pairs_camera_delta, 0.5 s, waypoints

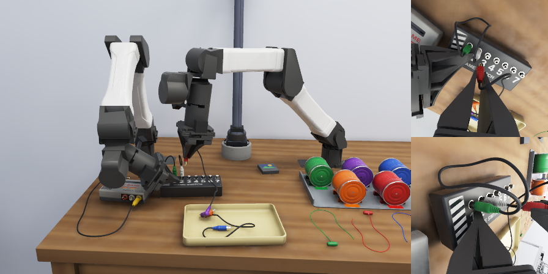R -78 110 936, 78 51 37, 58 -81 -11, 0. L -48 44 927, -12 96 27, 94 3 33, 10. Camera 426, 0 -95 -30

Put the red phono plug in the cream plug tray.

R: rotation rx=+0.1 ry=+0.1 rz=+0.0 | L: position x=-7 y=-49 z=-16 rotation rx=-2.1 ry=-2.1 rz=+7.0 grip=-10
